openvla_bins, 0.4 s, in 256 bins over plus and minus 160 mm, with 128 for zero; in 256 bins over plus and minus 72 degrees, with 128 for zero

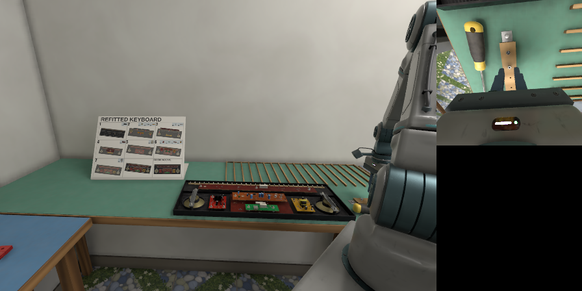R 575 170 779, 0 95 30, 4 -30 95, 21. Base. Camera 445, 1 -95 -30

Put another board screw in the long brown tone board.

127 141 133 128 128 128 48 128 128 128
